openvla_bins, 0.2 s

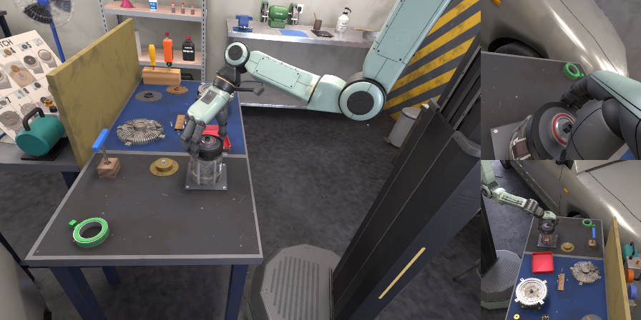R -98 -48 786, -9 79 60, -70 38 -61, 89, tips 20 2 149, 31 110 150, 8 111 150, -13 48 76. Base. Camera 582, 9 -79 -61

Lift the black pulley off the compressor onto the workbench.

128 127 127 128 128 128 164 128 128 128 127 127 128 127 127 129 128 128 126 128 128 128
